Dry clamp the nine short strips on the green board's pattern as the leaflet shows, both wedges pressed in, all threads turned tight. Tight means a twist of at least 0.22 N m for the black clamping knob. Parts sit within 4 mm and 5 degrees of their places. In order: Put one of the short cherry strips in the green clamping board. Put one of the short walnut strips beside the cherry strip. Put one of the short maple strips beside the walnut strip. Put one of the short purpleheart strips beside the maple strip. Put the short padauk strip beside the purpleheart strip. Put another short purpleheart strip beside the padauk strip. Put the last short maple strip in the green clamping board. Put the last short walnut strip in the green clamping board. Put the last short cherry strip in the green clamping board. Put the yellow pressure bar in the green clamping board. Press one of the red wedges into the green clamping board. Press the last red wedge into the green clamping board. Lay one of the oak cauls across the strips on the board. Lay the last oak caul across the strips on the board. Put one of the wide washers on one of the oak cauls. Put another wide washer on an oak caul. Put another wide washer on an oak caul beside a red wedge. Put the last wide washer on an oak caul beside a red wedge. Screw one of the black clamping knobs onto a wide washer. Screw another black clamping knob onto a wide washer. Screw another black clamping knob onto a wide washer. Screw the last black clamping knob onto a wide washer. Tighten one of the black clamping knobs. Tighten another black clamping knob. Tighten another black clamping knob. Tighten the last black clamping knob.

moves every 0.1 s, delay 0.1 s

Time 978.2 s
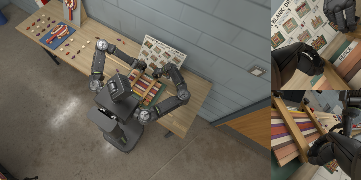C566 R555811421501600499404501526032t512516604i520560605m505560606r492533556l483533550e590753349 L524811443499600500422499437032t513485604i520440605m505440605r492466556l482467550e441735446

R499498499501556501500t503528492i499488497m500489496r500500497l500500498 L499498499500556499500t502472492i498512497m500511496l500500498
R499498499501551501500t504531489i498486496m499486495 L500497500500551498500t502471490i498516496m500515495r500500497e490508502
R499497499501547501500t504529489r500500498l500500498 L501497501500547498500t502474490i499515496l501500498
R498497498501545500500i498485496m499486495r500500498l501500498e491462501 L501496500499545498500t502471489i499516495m500516494r500500498l501500498
R497497498501544500500t504525491i499486496m500488495r500500498e496485501 L500496499499545498500t502472490i499515496m500514495r500500498
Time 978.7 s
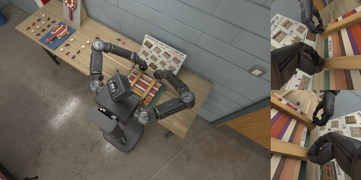C566 R555812421501600499457502590024t512521604i519559605m504558605r492533552l483533547e591736339 L524812443498600501402498517025t514479604i520442605m505441605r492466552l483467547e433740448

R497497499501546500500t503522493i499487497m501489496r500500498l500500498 L500496499499548498500t501474491i498513497m499513496r500500498l500500498
R498496500501553500500t504518495i499490498m501491497r500500498l500500498 L500496499499553499500t500478492i498511497m499510496r500500498l500500498
R499496500502558500500t505514497i499492499m500493498r500500498 L500496498499558499500t499483495i498509498m500508497r500500498
R499496501502561499500t505510498i499494499m500495498r499500498l500500498e488507531 L500497498499561499500t498487496i499507498m500506497r500500498l500500498e547519496
R499496500502540499500t502506499i499497499m500497499r500500499l500500499e488498525 L500497498499540499500t499493498i499504499m500504499r500500499l500500499
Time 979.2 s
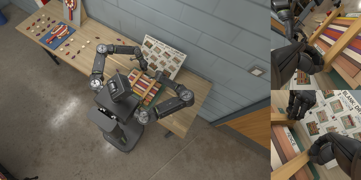C566 R555812421499600499533502594026t512520604i520559606m505558606r492533549l482533545e590738343 L524812443499600500443499582026t514479604i520441605m505441605r492467549l482467545e442754449

R498497500501501499500t499501500i500500499m500499500r500500501l500500501e497494504 L500496498500501499500t500499500i500501500m500501500r500500501l500500501e504494499
R499497500501466499500t499501500i500501500m500501500e506494484 L499497498500465500500t501500500i500499500m500499500e476486501
R499498499500446499500t500501499i500502500m500502499 L498497498501446500500t500501500i500499500m500499500
R500498498500442500500t500500499i500502500m500502499e508499479 L499498499500442500500i500498500m500498500
R500498499501445501500t499499499i500503500m500502499 L499498499499445499500t500501500i500498500m500498500e479464496
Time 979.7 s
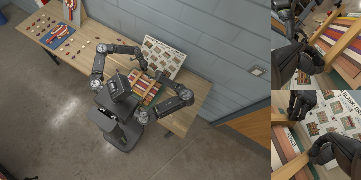C566 R554812421500600498506502600030t511518604i520561605m505562606r492533550l482533546e590736342 L524811443499600501423499563031t514483604i520439606m505439605r492467550l482467545e438750449

R501498501502450501500t500494500i500505500m500505500r500500502l500500501e508520490 L500498499499449499500t500505500i500495500m500494500r500500502l500500501
R501497502502455501500t501495501l500500502e509536495 L499498498500454499500t499505500i499496500m500496500r500500503
R501498500501458501500i500501500m500502500l500500503 L499499498500458500500t499503500i499499500m500498500l500500501e518448485
R500499498501459501500t502499500r500500502 L498499497499461500500r500499503l500500501e509478493
R500500498500455501500m500499500 L499500497499456500500t499499500r500500502l500500501e497516505
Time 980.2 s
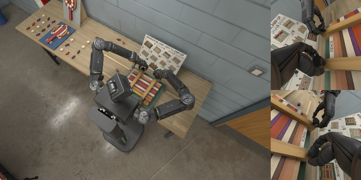C566 R555811421501600499435501576040t512513605i520565605m505566605r492533552l482533548e594747338 L524811443499600500400499491040t513487604i520435606m505434605r492466553l482467547e437728444

R498500500500447501500t501503500i500498500m500498500r499501503l500500502 L499499499500448499500t499498500i500502500m501502500r500500502l501500503e498532510
R498500500500442501500t500505500i500495500m500495500 L500498502502441498500t499495500i500506500m501505500
R498499500501440501500i500495500m500495500 L500497502502439498500t500495500m500505500l500500502
R499499499501455501500t500504500i500495500m500495500e482508534 L501497500502454499500t500495500i500506500m500506500e529506499
R499499499500475500500t500502500i500498500m500499500 Lt500499500i500500499
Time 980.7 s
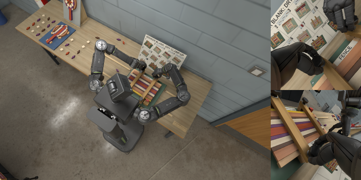C566 R555811422499600500400499506031t513517604i520561606m505561605r491534555l482533550e589756350 L524811443500600499436500423031t512483605i520440606m505440606r492467555l482467550e442737447

Rt501514497i499493498m500494498r500500499l501500498 L500498499501491500500t502490498i500505498m500504498r500500499
Rt502526492i498487496m500488495r500500497 Lt504477494i499511497m499509496r500500498l500500498
R499499498t502531488i498484495m500486494 L499499499t505467488i498516496m499514494r500500497l501500498
R499498498500501500500t502530489r500500498l501500498 L499498499500501500500
R499498498500516500500t502531488i498484495m499485494r500500498 L500498499500516500500t506468488i498516496m500513495r500500498l501500498
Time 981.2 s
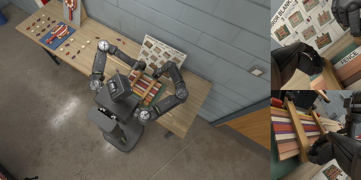C566 R555812422500600500400500499026t513520604i520559605m505559604r491534553l482533548e588756352 L524811443500600500442500418026t511481604i520442605m505442605r492467553l482467548e444737447

R499498498500536499500t502529489i498484496m499485495r500500498l500500498 L499498499500536500500t506471490i498514496m500512496r500500498e476499502
R499497499500552499500t502527491i498486497m500487496r500500498l500500498 L499498498500552500500t505475492i499513497m500510497r500500498l500500498
R499497499501559500500t502523492i499488497m500489497r500500498l500500498e515480465 L499498498500559500500t503479494i499510497m500508497r500500498l500500498e480498500
R499497499501557501500t502520494i499490497m500491497r500500498 L499498498499557500500t502485496i499509498m500506498r500500498e488487497
R499497499502552501500t502515496i499493498m500494498r500501498l500501498 L500498499500552499500t502489498i499507499m500505499r500500498l500500498e494496499
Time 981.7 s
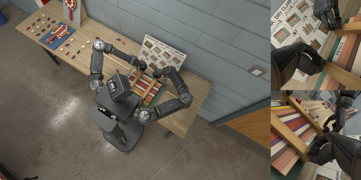C566 R555812422501600499417502556026t512520604i521558605m505558605r492534550l482533545e592752342 L524812443498600500406498465027t512481604i520441605m505442605r492467550l482467545e435737447

R499497499501548501500t502511498i498495499m501496499r500501498 L500498500500548498500t502491499i499507499m500505499l500499498
R499497498501547500500t501509498i498495499m500497499 L500497499500547498500t502489498i499508498m500506498r499499499
R498498498500547500500r500501499l500501499 L499498499499548499500m500505498
R498498499500550500500t501513497i498492498m500494498 L499498499499552499500l500499499
R499498499501555501500t502517496i498490498m500491497r500501499 L499498498499556499500t500488497r500499499
